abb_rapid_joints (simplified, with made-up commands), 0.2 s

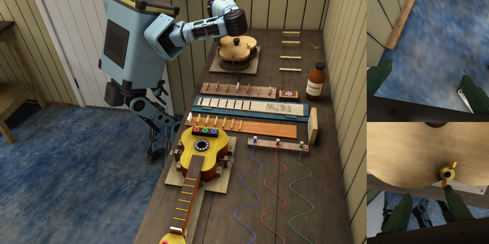R joints 141 58 -109 132 -78 84 99, 374 -241 996, 0 -1 -100, -47 -88 1, 52. L joints 24 3 26 27 -112 35 50, 260 272 361, 38 -36 -85, -70 -72 -1, 110. Torso joints 423. Base. Camera -680 -1447 1825, 40 63 -66, 79 -60 -10
T_ROB_R: MoveAbsJ [140.5,57.6,-109.1,131.6,-78.5,83.8,98.8], v10, fine, tool0;
T_ROB_R: g_MoveTo 51.6;
T_ROB_L: MoveAbsJ [24.4,3.0,26.1,26.7,-112.0,35.3,49.9], v10, fine, tool0;
T_ROB_L: g_MoveTo 110.0;
Set_torso [422.6];
Set_base [0.0,0.0,0.0];

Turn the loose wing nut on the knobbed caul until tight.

T_ROB_R: MoveAbsJ [139.0,55.0,-108.3,127.4,-78.0,83.3,94.3], v150, fine, tool0;
T_ROB_R: g_MoveTo 51.4;
T_ROB_L: MoveAbsJ [24.4,3.0,26.1,26.8,-112.0,35.3,49.9], v10, fine, tool0;
Set_base [0.0,0.1,0.0];
